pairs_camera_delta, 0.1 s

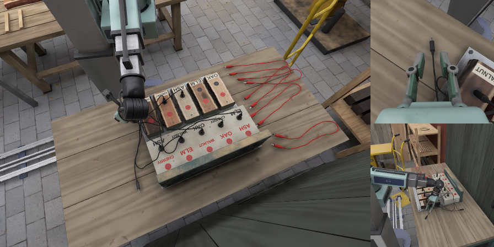R -275 -39 799, -51 3 86, 54 -77 34, 30. Base. Camera 1606, -1 -41 -91

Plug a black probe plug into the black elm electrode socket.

position x=-23 y=-1 z=+30 rotation rx=-0.5 ry=+0.1 rz=-2.2
